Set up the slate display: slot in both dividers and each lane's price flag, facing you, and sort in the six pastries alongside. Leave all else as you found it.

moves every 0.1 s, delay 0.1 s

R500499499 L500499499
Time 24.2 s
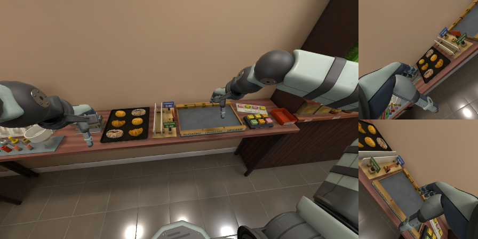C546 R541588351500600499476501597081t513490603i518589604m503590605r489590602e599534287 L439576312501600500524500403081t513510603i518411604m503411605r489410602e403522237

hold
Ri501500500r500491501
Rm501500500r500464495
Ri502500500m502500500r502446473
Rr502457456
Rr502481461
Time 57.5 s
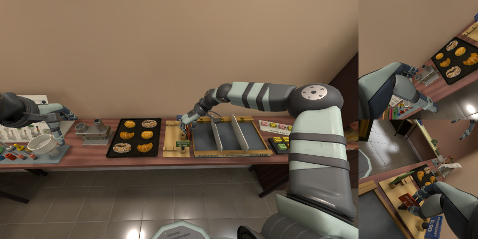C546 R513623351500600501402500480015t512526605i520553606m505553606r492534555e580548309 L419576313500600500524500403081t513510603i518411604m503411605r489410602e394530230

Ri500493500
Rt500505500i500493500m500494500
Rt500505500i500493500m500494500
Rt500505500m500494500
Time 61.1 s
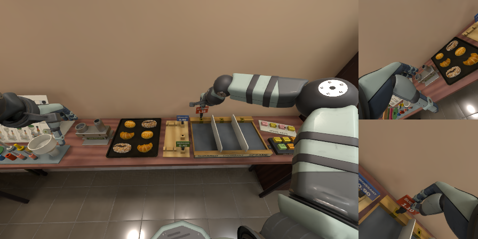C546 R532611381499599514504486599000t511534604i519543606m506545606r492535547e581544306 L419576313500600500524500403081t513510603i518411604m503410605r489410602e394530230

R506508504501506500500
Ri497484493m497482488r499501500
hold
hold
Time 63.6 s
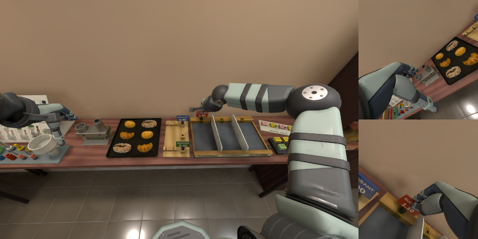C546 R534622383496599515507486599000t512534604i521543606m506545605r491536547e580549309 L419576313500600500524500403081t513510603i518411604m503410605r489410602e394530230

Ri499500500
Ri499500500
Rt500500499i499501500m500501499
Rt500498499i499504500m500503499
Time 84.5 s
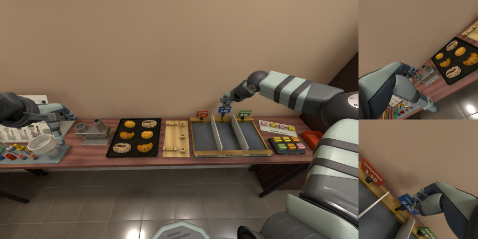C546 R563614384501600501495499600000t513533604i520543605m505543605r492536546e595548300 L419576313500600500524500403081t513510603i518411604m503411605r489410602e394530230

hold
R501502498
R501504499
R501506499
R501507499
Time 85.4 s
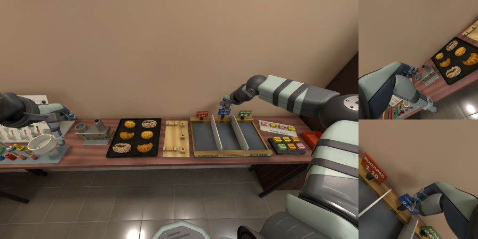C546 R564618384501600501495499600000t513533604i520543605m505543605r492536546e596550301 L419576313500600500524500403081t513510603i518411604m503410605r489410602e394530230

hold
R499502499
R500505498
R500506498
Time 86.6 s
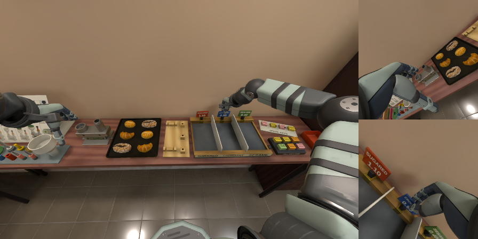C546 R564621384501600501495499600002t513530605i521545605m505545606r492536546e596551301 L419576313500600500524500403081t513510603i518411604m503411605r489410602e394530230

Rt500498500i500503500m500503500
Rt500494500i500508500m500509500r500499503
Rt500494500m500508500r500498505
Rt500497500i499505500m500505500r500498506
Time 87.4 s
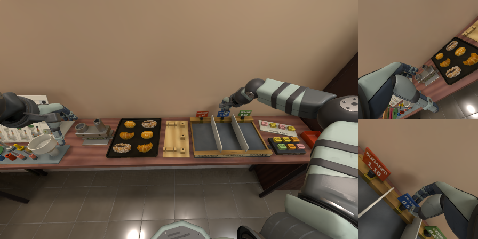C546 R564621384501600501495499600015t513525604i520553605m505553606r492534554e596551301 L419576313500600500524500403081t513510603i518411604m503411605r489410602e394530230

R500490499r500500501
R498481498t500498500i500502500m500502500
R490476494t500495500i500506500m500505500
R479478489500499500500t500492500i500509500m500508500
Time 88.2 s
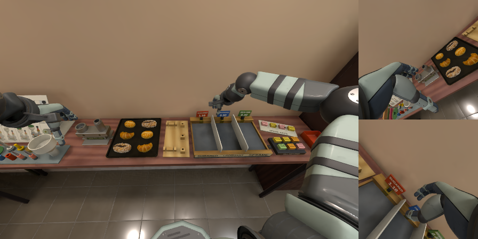C546 R547613376501600501492499600041t513513605i520567605m505566606r492534556e592545301 L419576313500600500524500403081t513510603i518411604m503410605r489410602e394530230

R447507473500497500500e474495512
R446506473499496501500
R447506473499496501500
R448507473500497500500
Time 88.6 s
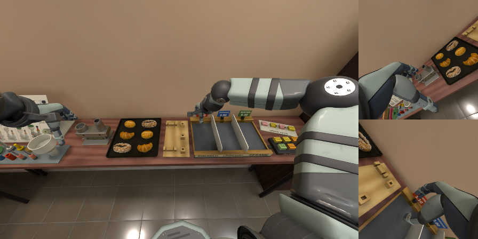C546 R524616365501600501487500599052t512507605i520572605m505572606r492534556e581542305 L419576313500600500524500403081t513510603i518411604m503411605r489410602e394529230

R448507474500497500500
R447506474499497501500
R447506473499497501500e455501507
R448506473500497500500
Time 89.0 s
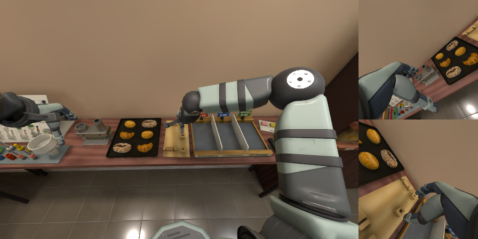C546 R502619353501600500483500598052t512507605i520572605m505572606r492534556e563539309 L419576313500600500524500403081t513510603i518411604m503410605r489410602e394529230

R448507473500496500500
R449506474500496500500
R450506474500497501500
R453506476500497501500
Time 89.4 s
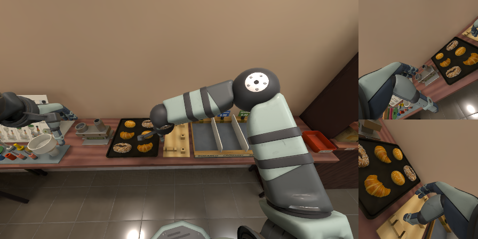C546 R479622342501600500478500597052t512507605i520572605m505572606r492534556e543540309 L419576313500600500524500403081t513510603i518411604m503410605r489410602e395529230

R465504482500498500500e467509494
R476502487500499500500
R489501493
hold
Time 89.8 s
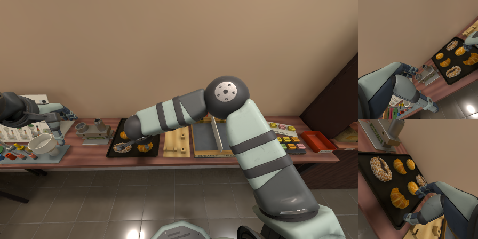C546 R465624335501600500475500597052t513507605i520572605m505572606r492534556e528542306 L419576313500600500524500403081t513510603i518411604m503411605r489410602e395529231

hold
hold
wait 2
R502500500
R503500500
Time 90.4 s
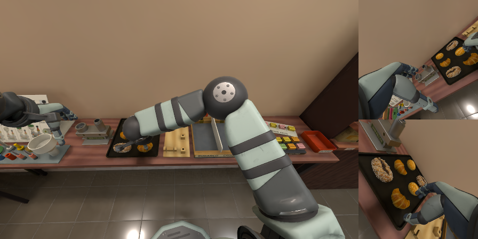C546 R465624335501600500475500597052t513507605i520572605m505572606r492534556e527543306 L419576313500600500524500403081t513510603i518411604m503411605r489410602e395529231

hold
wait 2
Rt500499500i500501500
Rt500496500i500505501m500503500r500499504
Rt500490500i499508501m499509500r499500521
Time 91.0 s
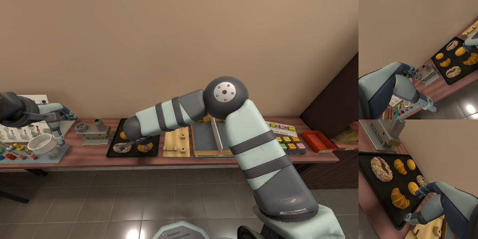C546 R466624335501600500475500597053t512506605i520573605m505572606r492534556e527543306 L419576313500600500524500403081t513510603i518411604m503411605r489410602e395529231

Rt500486499i498513499m498514500r498522542
Rt500487498i498512498m498514499r498546542
Rr499554523
Rt500496499
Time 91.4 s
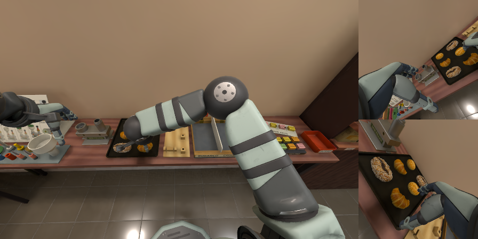C546 R466624335501600500475500597081t512492604i518587605m503587605r490563603e527543306 L419576313500600500524500403081t513510603i518411604m503411605r489410602e395529231

Rm500502500r500517498
Rr500506499
hold
hold
R498503500t500503501i500497501m500498500r500499500
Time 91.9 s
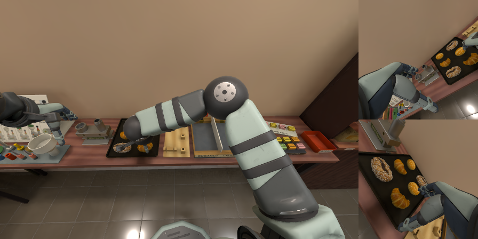C546 R466624335501600500475500597081t512490603i518589604m503590605r490590602e527543306 L419576313500600500524500403081t513510603i518411604m503411605r489410602e395529231

R495507501t500509501i500492501m500495500r500496500
R494509502t500512501i500489501m500492500r500493500
R494509502t500513500i500489500m500490500r500490500
R494509502t500506500i500495500m500489500r500489500
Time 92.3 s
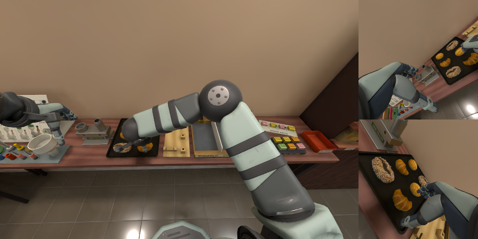C546 R463628336501600500475500597069t512500604i518579605m503584605r490584602e525545306 L419576313500600500524500403081t513510603i518411604m503411605r489410602e395529231

R494509502t500505500i500495500m500494500r500490500
R494510501500501500500i500496500m500495500r500496500
R495512501t500504500i500499500m500499500r500497500
R497515501t500504500i500499500m500499500
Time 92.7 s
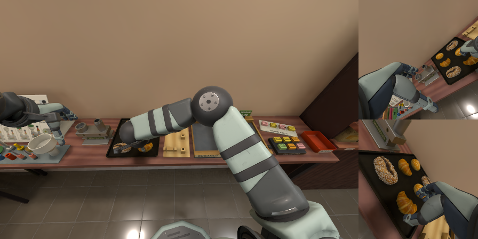C546 R460632337501600500476500597055t512506604i518573605m503575605r490574602e521548306 L419576313500600500524500403081t513510603i518411604m503410605r489410602e395529231

R499518500t500502500i500497500m500497500r500497500
R500516500t500504500i500493500m500494500r500494500
R501513499t500507500i500491500m500491500r500492500
R502506499t500510500i500490500m500490500r500490500
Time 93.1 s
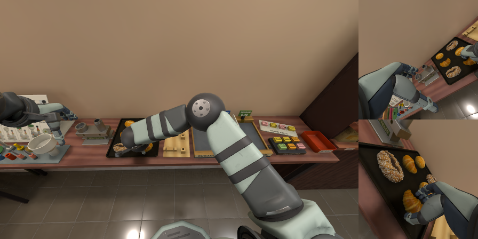C546 R459639337501600500476500597047t513510604i518568605m503571605r490569602e519553306 L419576313500600500524500403081t513510603i518411604m503410605r489410602e395529230

Rt500506500i500495500m500490500r500495500
Ri500495500m500495500r500495500
Rt500503500m500496500
hold
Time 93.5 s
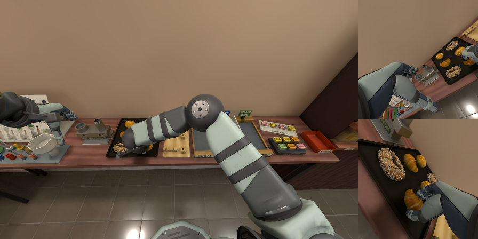C546 R460640337501600500476500597032t513516604i517561605m503561605r490561602e519554306 L419576313500600500524500403081t513510603i518411604m503411605r489410602e395529231

Rt500502500m500499500r500496500
Rt500502500i500498500m500499500r500494500
hold
R501494500t500503500i500498500r500496500
R501487500i500498500m500499500r500497500
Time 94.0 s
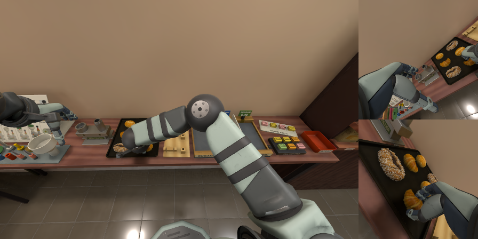C546 R460640337501600500476500597029t513517605i517559605m503559605r490556603e519554306 L419576313500600500524500403081t513510603i518411604m503411605r489410602e395529231

R504479499m500498500
R508474499t500503500i500497500r500497499
R509476499
R507480499m500498500
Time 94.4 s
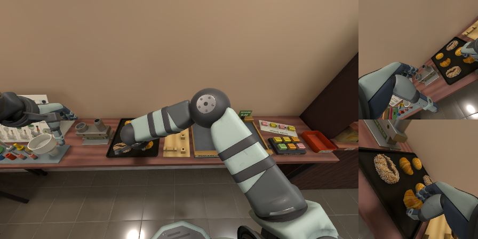C546 R461633337501600500476500597026t513519605i517557606m503558605r490554603e521549306 L419576313500600500524500403081t513510603i518411604m503410605r489410602e395529231

R504488500r500497500
Rt500503499i500498499m500498500
hold
hold
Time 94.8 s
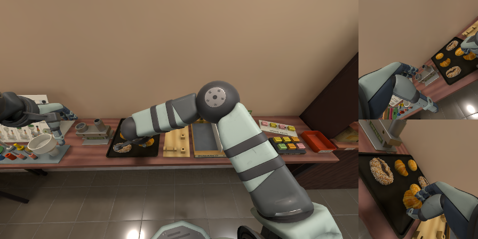C546 R462627337501600500476500597023t513520605i517555605m503556605r490551602e524545305 L419576313500600500524500403081t513510603i518411604m503411605r489410602e395529231

Ri500499500
R503499499
R510498502
R520496506500501500500e517499507
R536495510500502500500e530496510
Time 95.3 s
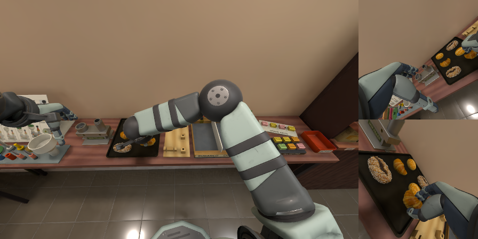C546 R467627339501600500477500597022t513520604i517555605m503555605r490551602e528544307 L419576313500600500524500403081t513510603i518411604m503410605r489410602e395529231

R549493514500503500500e542493511
R555491516500503500500
R558491517500504500500
R559491517500504500500
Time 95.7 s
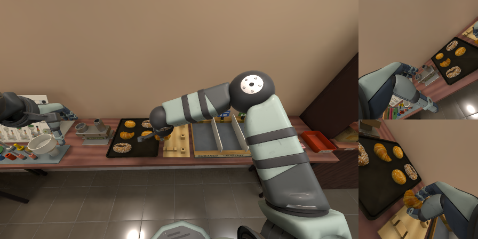C546 R485624345501600500481500598022t513520604i517555605m503555605r490551602e542542310 L419576313500600500524500403081t513510603i518411604m503411605r489410602e395529230

R558491517500503500500
R559492517500503500500e555502496
R560494516500504500500
R561496515500504500500
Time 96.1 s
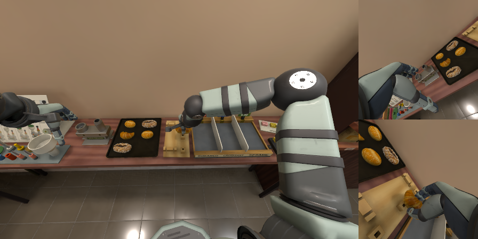C546 R510621352501600500486500599022t513521604i517555605m503555605r490551602e565540309 L419576313500600500524500403081t513510603i518411604m503410605r489410602e394530230

R560497513500504500500
R560498512500504500500
R560499512500503500500e546516481
R560500513500503500500e543519480
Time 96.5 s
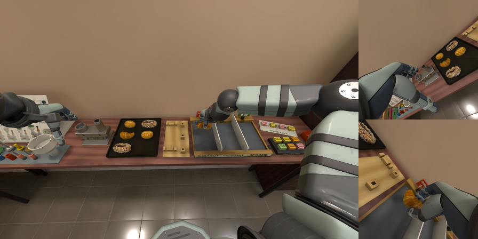C546 R536620359500600499491501600022t513521604i517555605m503555605r490551602e587543303 L419576313500600500524500403081t513510603i518411604m503410605r489410602e394530230

R558501512500504499500e536518480
R553505510501504499500e529517482
R543511508
R526521505500501500500
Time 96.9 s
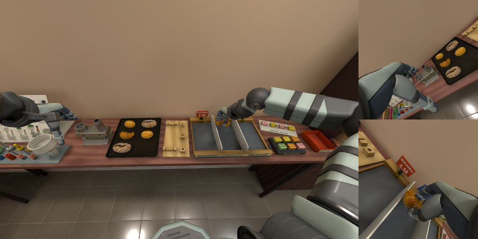C546 R559622364500600500496500600022t513521604i517555605m503555605r490551602e603550294 L419575313500600500524500403081t513510603i518411604m503411605r489410602e394529230

R511529502
R502529500
R500525499
R499519498
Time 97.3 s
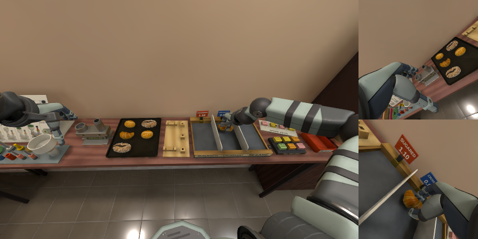C546 R564633365500600499496501600022t513521604i517555605m503555605r490551602e607556294 L419576313500600500524500403081t513510603i518411604m503410605r489410602e394529230

R500513498t499501500
R500506499t499498500i500503500m500503500r500504500
Rt499492500i500510500m500510500r500509500
Rt500489500i500514500m500513500r500518500
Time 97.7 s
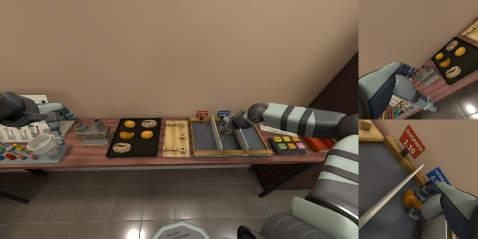C546 R564639365500600500496500600025t513519604i517557605m503557605r490553602e606558295 L419575313500600500524500403081t513510603i518411604m503411605r489410602e394529230

Rm500511500
Rr500510500
hold
hold
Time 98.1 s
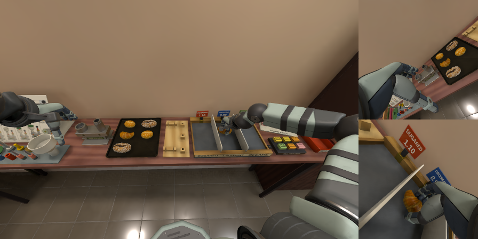C546 R564639365500600500496500600047t513509604i517569605m503570605r490569603e606558295 L419575313500600500524500403081t513510603i518411604m503411605r489410602e394529230

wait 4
R499499499
R498499499
hold
hold
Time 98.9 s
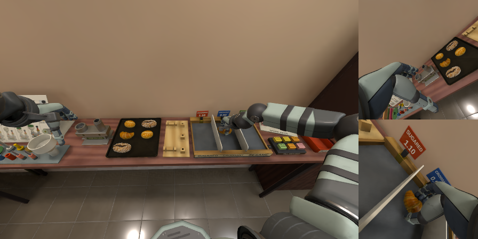C546 R563638365500600500496500600048t513509604i517570605m503570605r490570603e606558295 L419576313500600500524500403081t513510603i518411604m503410605r489410602e394529230

hold
R500490499
R500480499
R499469499
R497463499
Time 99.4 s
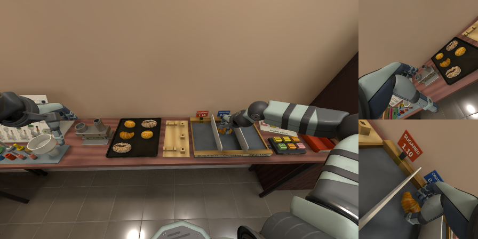C546 R563635365500600500496500600048t513509604i517570605m503570605r490570603e606557294 L419576313500600500524500403081t513510603i518411604m503411605r489410602e394529230

R482465498
R465472497e479481512
R452484497500499500500e469483521
R445496496e461485525
